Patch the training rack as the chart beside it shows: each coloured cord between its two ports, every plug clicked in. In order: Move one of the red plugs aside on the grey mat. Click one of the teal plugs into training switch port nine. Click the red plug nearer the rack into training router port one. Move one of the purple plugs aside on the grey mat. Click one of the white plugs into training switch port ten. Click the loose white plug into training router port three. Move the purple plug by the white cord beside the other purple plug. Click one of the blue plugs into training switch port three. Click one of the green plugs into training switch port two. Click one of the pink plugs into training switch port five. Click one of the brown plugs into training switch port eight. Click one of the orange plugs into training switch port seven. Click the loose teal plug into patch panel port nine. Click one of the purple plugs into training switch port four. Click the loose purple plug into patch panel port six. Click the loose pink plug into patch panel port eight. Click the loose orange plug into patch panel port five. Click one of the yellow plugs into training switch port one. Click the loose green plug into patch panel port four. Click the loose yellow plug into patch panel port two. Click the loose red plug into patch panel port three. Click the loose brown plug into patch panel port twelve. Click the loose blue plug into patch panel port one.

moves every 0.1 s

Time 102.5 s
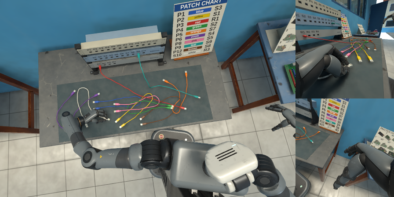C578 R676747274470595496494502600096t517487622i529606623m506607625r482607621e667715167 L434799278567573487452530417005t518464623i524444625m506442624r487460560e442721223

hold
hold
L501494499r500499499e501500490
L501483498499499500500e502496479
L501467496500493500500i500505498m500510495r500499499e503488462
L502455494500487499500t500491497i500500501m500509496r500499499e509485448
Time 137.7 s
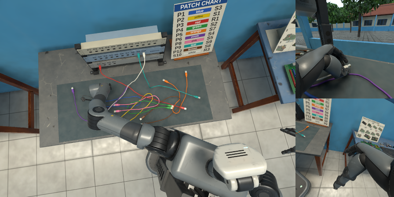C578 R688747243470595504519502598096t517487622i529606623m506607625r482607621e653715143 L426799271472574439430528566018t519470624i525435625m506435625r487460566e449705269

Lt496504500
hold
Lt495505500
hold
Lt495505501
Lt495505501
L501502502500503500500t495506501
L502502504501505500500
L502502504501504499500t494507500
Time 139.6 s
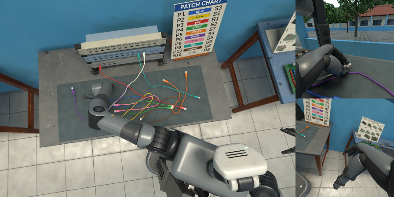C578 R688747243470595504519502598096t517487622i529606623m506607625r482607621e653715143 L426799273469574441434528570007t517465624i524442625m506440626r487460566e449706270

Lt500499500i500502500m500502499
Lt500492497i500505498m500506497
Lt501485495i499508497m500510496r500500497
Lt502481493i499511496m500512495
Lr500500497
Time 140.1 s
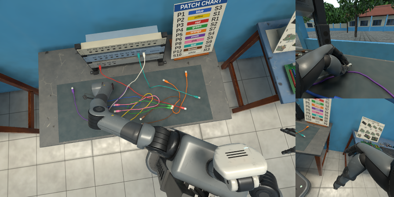C578 R688747243470595504519502598096t517487622i529606623m506607625r482607621e653715143 L426799273469574440434528570005t517462623i524442625m506440626r487460564e449706270

L500503501t502483494r500500497
L500502501r500500497
L501493501r500500497
L501481501502501500500
L503470500503508504500t501486495i499507497m500511495r500499497
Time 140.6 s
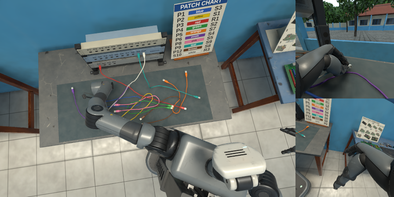C578 R688747244470595504519502598096t517487622i529606623m506607625r482607621e653715143 L426794274467575443435526572001t518461623i524447624m506440626r487460560e448701270

L507464500506515508500t500489496i500503499m500509496
L510462501508519510500r500499498
L510465504509521511500t501488496i500504499m500510496r500499499
L506472512511522510500t501486495i500505498m500511495r500499499
L501478520512523509500t501484494m500512495r500499499e524458511
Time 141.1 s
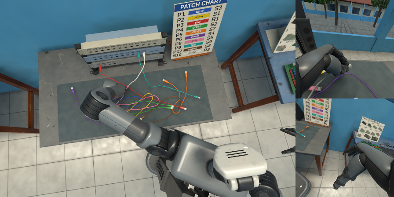C578 R688747244470595504519502598096t517487622i529606623m506607625r482607621e653715143 L429776278436573475465502594001t518461623i524447624m506440626r486458557e457667277

L497484525512523508500t501486495m500511495e520469507
L495489528513523507500t501487496i500503499
L494492527514523506500t500489496i500502499m500509496
L494493527514523504500t501487495i500503498m500510495
L493492527514523503500t501486494i500504498m500511495
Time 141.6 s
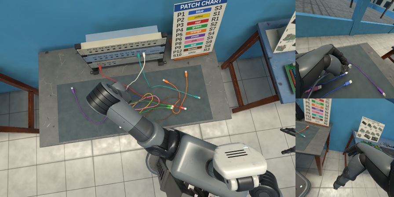C578 R688747244470595504519502598096t517487622i529606623m506607625r482607621e653715143 L426771294428566522508475597001t518461623i524447623m506440626r486457556e467653281

L493493526515523502500t501484494i500505498m500512495
L494494526515523500500e509486496
L496494527515524499500e502490490
L500495529515524498500m500512494
L505496529515523497500
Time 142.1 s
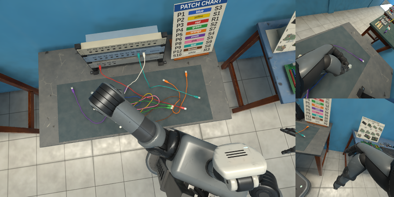C578 R688747243470595504519502598096t517487622i529606623m506607625r482607621e653715143 L425768311448554567545450575000t518461623i524447623m506440626r486457556e472646278

L509498528515523496500
L512501526514524494500
L513503523514524493500
L513504521513524492500
L514505520512524491500
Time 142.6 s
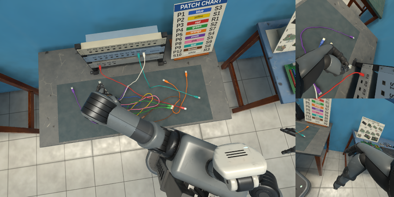C578 R688747243470595504519502598096t517487622i529606623m506607625r482607621e653715143 L434768325489537592561429536000t518461623i524448623m506440626r486457556e465649272

L514506521511524490500
L513508523511524489500
L511509525510524488500
L509509528508524487500
L508510531506524486500
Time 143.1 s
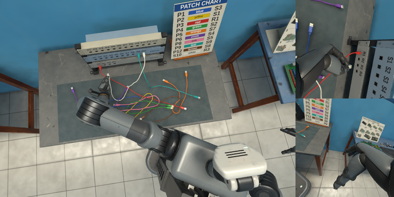C578 R688747243470595504519502598096t517487622i529606623m506607625r482607621e653715143 L441772338536516592550413496000t518461623i524448623m506440626r486457556e457660271

L506511532505523486500
L504512532504521487500t501487495i500503499m500511495
L500511528502515491500t501485495i500504499
L498510524500509496500t501484494m500512494
L498506517
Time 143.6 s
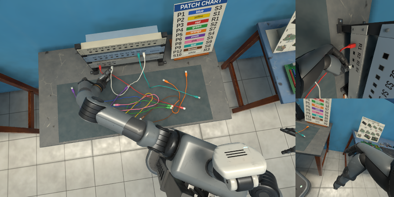C578 R688747244470595504519502598096t517487622i529606623m506607625r482607621e653715143 L443778353562503578531407480000t518461623i524448623m506440626r486457556e452677275

L499503509500500500500i500505498
L500500505
L500500502500500500500
hold
hold
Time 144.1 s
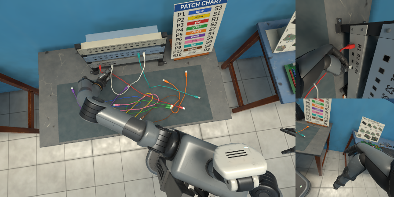C578 R688747243470595504519502598096t517487622i529606623m506607625r482607621e653715143 L443778354562503579530407480000t518461623i524449623m506440626r486457556e451679275

hold
L500499501
hold
L500499501500499502500
L499500501499495504500
L498499501498491507500
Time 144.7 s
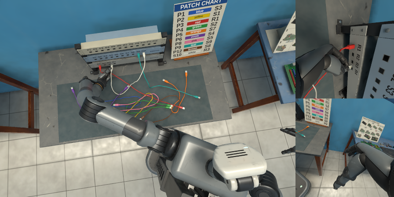C578 R688747244470595504519502598096t517487622i529606623m506607625r482607621e653715143 L442778355557507582535408483000t518461623i524449623m506440626r486457556e452678275

L497498501497488509500
L498499500497488509500
L498500500496490508500
L498501500497493506500t500489496i500502499m500510496
L499500500498495503500t500488496
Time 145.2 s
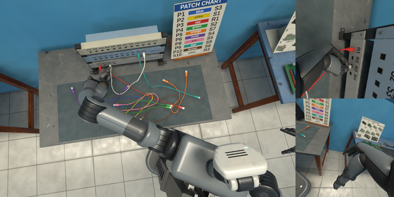C578 R688747243470595504519502598096t517487622i529606623m506607625r482607621e653715143 L441779355540519590549413496000t518461623i524448623m506440626r486457556e453672274

L499500499499497502500t501486495i500503499m500511495
Lt501485494i500504498m500512494
Lt501484494i500505498m500513494
hold
hold
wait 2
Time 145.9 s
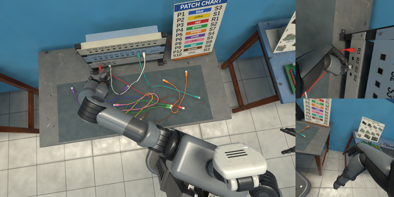C578 R688747244470595504519502598096t517487622i529606623m506607625r482607621e653715143 L441779355538520590550413498000t518461623i524448623m506440626r486457556e453671274

L500500501500501500500
L500499501
L500499502
L500500502
L499500503
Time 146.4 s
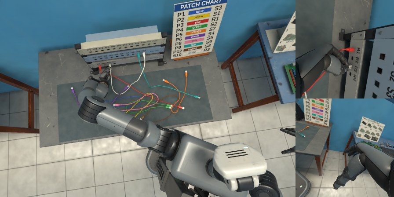C578 R688747244470595504519502598096t517487622i529606623m506607625r482607621e653715143 L441779355539520590550413497000t518461623i524448623m506440626r486457556e453671274

L499500504
L499500506
L499500506
L500499507
L500499507
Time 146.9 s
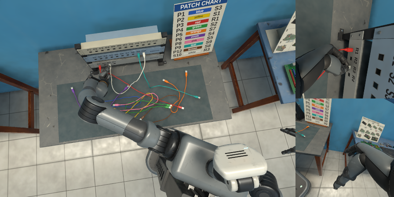C578 R688747243470595504519502598096t517487622i529606623m506607625r482607621e653715143 L440779357539520590550413498000t518461623i524449623m506440626r486457556e453672274

L500499507
hold
hold
hold
Lt501490496i500500499m500508495r500501502
Lt500502499i501492501m500501497r500501505
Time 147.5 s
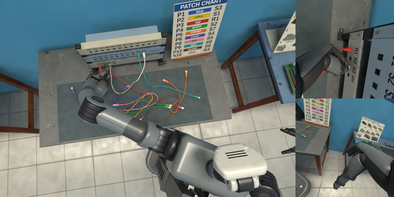C578 R688747243470595504519502598096t517487622i529606623m506607625r482607621e653715143 L440779358539520590550413498000t517461623i524449623m506440626r486458557e453672274

Lt499510500i501487501m500496498r500502509
Lt499511501i501487502m500495499r500502509
Lt499510501i501490501r500501507
Lt500504500i501494501m500497500r500500505
Lt500501500
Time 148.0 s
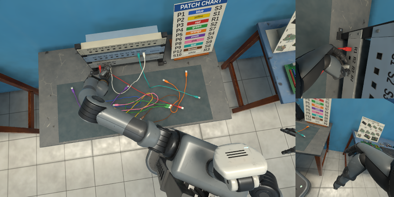C578 R688747243470595504519502598096t517487622i529606623m506607625r482607621e653715143 L441778359539520590550413498022t517472624i525433625m506434624r487460568e453672275

Lt500499500
L499501501
Lm500501500r500500499
L499501499i500499500
L499501498500501501500i500501500
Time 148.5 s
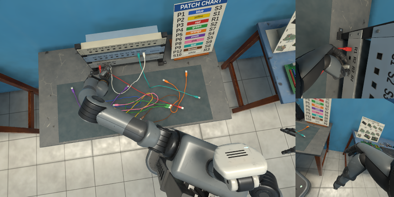C578 R688747243470595504519502598096t517487622i529606623m506607625r482607621e653715143 L441778358539520590550413498022t517471624i525433625m506434624r487460568e453672274

L499501495500500508500m500501500r500500499
L500502493500499516500
L501502492500498521500r500500499
L501502491501498522500i500501500r500500499
L500501492501498523500
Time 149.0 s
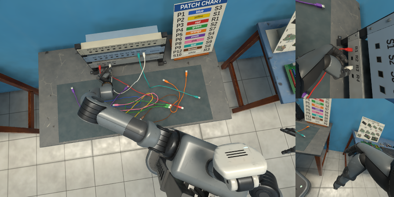C578 R688747243470595504519502598096t517487622i529606623m506607625r482607621e653715143 L441780354529531590574433499020t517471624i525434625m506435624r487460567e453671274

L500501495500498525500
L500500497500497525500
L501500499500497525500
L502500500500497525500m500500501
L502500500500497525500
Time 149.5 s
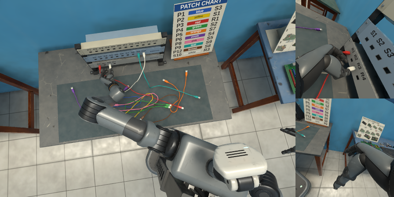C578 R688747244470595504519502598096t517487622i529606623m506607625r482607621e653715143 L441780353511541591595469502020t517472624i525435625m506435625r487460567e452676274

L503501499500498525500
L503502500500498524500
L503501501501498524500
L503500501501498524500m500500499
L503501500501498521500
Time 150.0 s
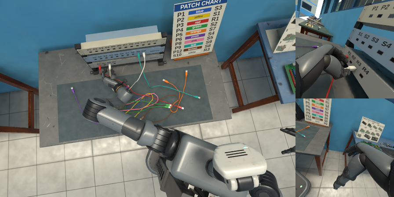C578 R688747244470595504519502598096t517487622i529606623m506607625r482607621e653715143 L442780353487541590598518506020t517472624i525435625m506436625r487460567e450690276

L502501500501499513500
L501500501501500505500
hold
hold
L501500500500500500500
hold
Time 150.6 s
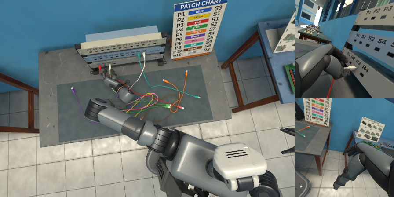C578 R688747244470595504519502598096t517487622i529606623m506607625r482607621e653715143 L442780353484539591596526506020t517472624i525435625m506436624r487460567e451695277

L501500500t500495500i499505500m500504500
L504500498
L506500497500499500500t500495500i499506500m500504500
Lt500495500i499506500m500505500
Lt500496500i499506500
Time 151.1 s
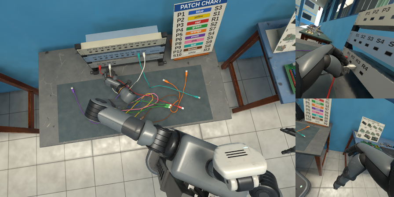C578 R688747243470595504519502598096t517487622i529606623m506607625r482607621e653715143 L444780352483539590596526507008t517466624i525442625m506441624r487460567e451695277

L500500500t500495500i499506500m500505500
Lt500495500i499507500m500505500
Lt500495500i499507499m500505500
L500500501t500499500i500502499m500505500
L500500502m500505500
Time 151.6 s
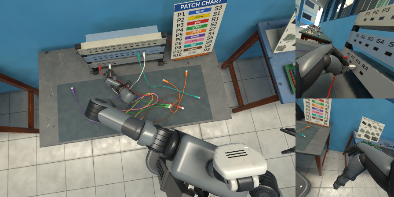C578 R688747243470595504519502598096t517487622i529606623m506607625r482607621e653715143 L444780352483539590596526507000t516463625i524448625m506447625r487460567e451695277

L500500503t501495499i500502499m500502499
L500500504t502489497i500505499m500503498r500500499
L500499507r500500498
L500499510
L499500513t502490497i500504498r500500498
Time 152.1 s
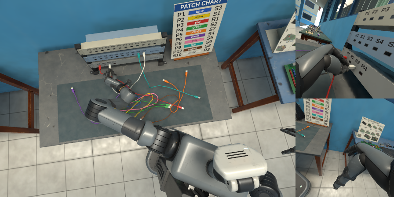C578 R688747243470595504519502598096t517487622i529606623m506607625r482607621e653715143 L444780353483540590596526507000t515461624i524450625m506448625r487460565e451695277

L498501516
L498502519
R499500503 L499503521i500504499
L501503522
L503503522
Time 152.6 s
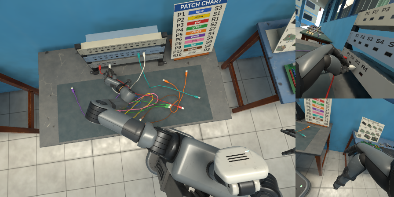C578 R688747242470595504519501598096t517487622i529606623m506607625r482607621e653715143 L443780353482540590596526508000t514462624i524451624m506449624r487460564e451696277

R499500506 L502502521
L500501517
L499501515500502500500
L499502514
hold
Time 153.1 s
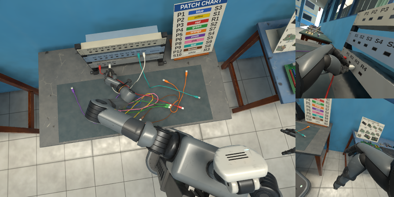C578 R688747242470595504519502598096t517487622i529606623m506607625r482607621e653715143 L444779353482540590596527507000t514462624i524451624m506448624r487460564e451696277

L500502514
R499500505 L500502514
L499502514
hold
L500501511
R499500505 L502501506
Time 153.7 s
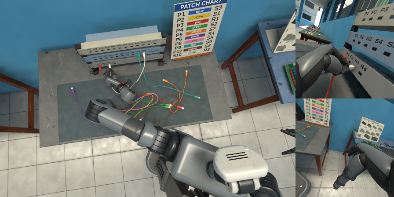C578 R688747242470595504519502598096t517487622i529606623m506607625r482607621e653715143 L444779353483540590596527507000t514461624i524451624m506448624r487460564e451695277

L502502505
L501502508
L500502513
L499502518
L499503521
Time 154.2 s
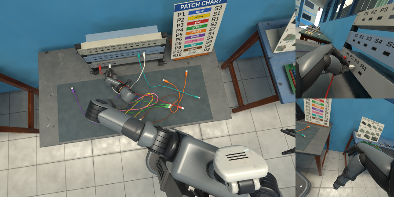C578 R688747242470595504519501598096t517487622i529606623m506607625r482607621e653715143 L444779354483540590596527507000t514461624i524452624m506448624r487460564e451696277

L500504522
L501504523
L502504523
R499500506 L502504521
L501502516
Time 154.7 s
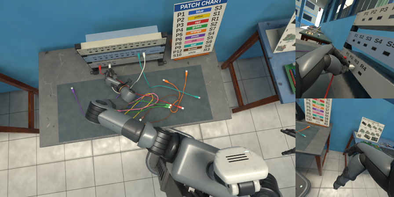C578 R688747242470595504519501598096t517487622i529606623m506607625r482607621e653715143 L444780354482540590596527507000t514461624i524452624m506448624r487460564e451697277

L500502513
hold
L500502512
hold
L499502512
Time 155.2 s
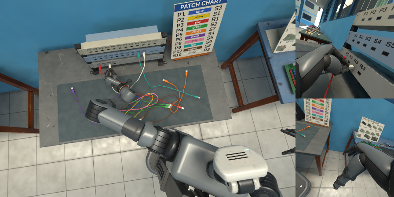C578 R688747242470595504519502598096t517487622i529606623m506607625r482607621e653715143 L444779354482540590596527507000t515461624i524452624m506448624r487460564e451696277

hold
R499500505 L499502512
hold
hold
L500502507
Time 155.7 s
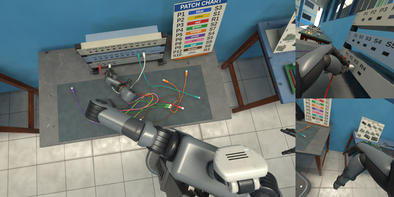C578 R688747243470595504519502598096t517487622i529606623m506607625r482607621e653715143 L444779354483540590596527507000t515461624i524452624m506448624r487460564e451695277

L501502504
L500503506
L500503510
L499504515500500499500
R499500503 L498505520
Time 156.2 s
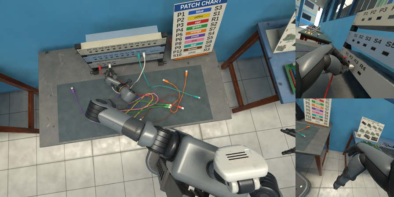C578 R688747242470595504519501598096t517487622i529606623m506607625r482607621e653715143 L444779354483539590596527507000t515461624i524452624m506448624r487460564e451696277

L499505522
L500505523
L501506523
R499500505 L502506522
L500504515500501500500
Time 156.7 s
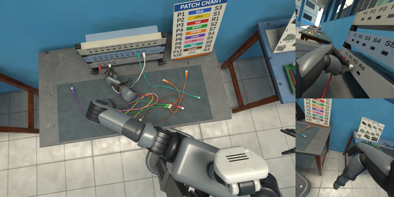C578 R688747242470595504519501598096t517487622i529606623m506607625r482607621e653715143 L444779355482539590596527508000t515461624i524452624m506449624r487460564e451697277

L498502510
L498502508
hold
R499500503 L499502509
R499500504 L498502508
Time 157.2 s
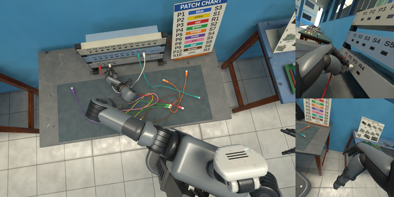C578 R688747242470595504519502598096t517487622i529606623m506607625r482607621e653715143 L445779355483539590596527507000t515461624i524452624m506448624r487460564e451696277

hold
hold
R499500503 L498503508
L498502507t503495498i500497500m500499499
L499502506t502504499i501490501m500492500r500500502
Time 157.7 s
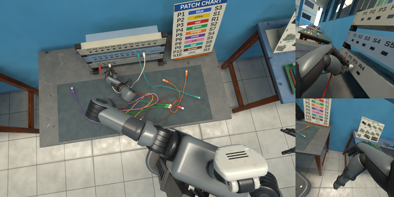C578 R688747243470595504519502598096t517487622i529606623m506607625r482607621e653715143 L444779355483539590596527507000t515461624i524451624m506448624r487460564e451696277

L499501504t502510500i501486500m500488500r500500503
L500499498t501511500i501484501m500487501
L502494489499501500500t500507500i501484500
L503487474496507500500i501492500m500498500
L504481463493514501500i500498500
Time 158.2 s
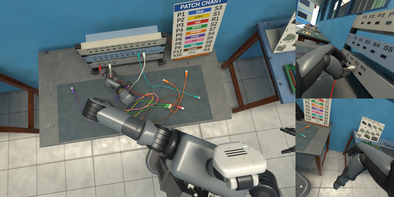C578 R688747244470595504519502598096t517487622i529606623m506607625r482607621e653715143 L445777350487542590596526502021t516471623i525434624m506434625r487460567e450689276

L505477459491520503500i500501501
R500500500 L507478460489523504500i500502500
L515485464488523504500
R500500501 L524493468489523505500
R500500499 L530505473490524506500
